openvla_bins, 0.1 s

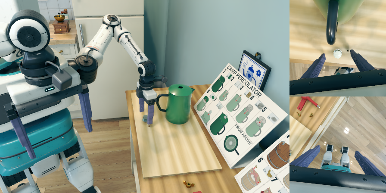R -201 100 514, -1 83 56, -78 34 -52, 128. L 5 94 1061, -2 83 56, 39 52 -76, 92. Camera 725, 1 -83 -56

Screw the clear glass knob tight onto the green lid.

128 128 128 128 128 128 255 128 130 129 128 128 128 103
